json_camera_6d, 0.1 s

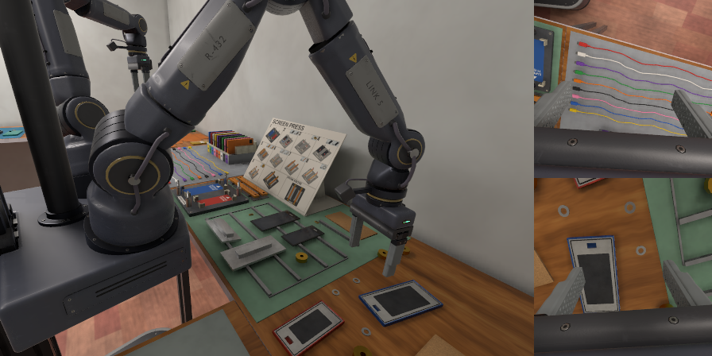R 210 155 512, -5 94 34, -37 -34 87, 86. L -495 -349 999, -4 94 35, -69 -28 66, 110. Base. Camera 408, 4 -94 -35
{"right": {"position": [0.210, 0.155, 0.512], "rotation": [-0.928, 0.086, -0.362, -0.369, -0.337, 0.866], "gripper": 0.086}, "left": {"position": [-0.495, -0.349, 0.999], "rotation": [-0.718, 0.213, -0.663, -0.695, -0.278, 0.663], "gripper": 0.110}, "base": [0.000, 0.000, 0.000]}

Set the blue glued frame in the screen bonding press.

{"right": {"position": [0.238, 0.194, 0.500], "rotation": [-0.938, 0.080, -0.338, -0.344, -0.347, 0.873], "gripper": 0.086}, "left": {"position": [-0.495, -0.349, 0.999], "rotation": [-0.718, 0.214, -0.663, -0.695, -0.279, 0.663], "gripper": 0.110}, "base": [0.000, 0.000, 0.000]}
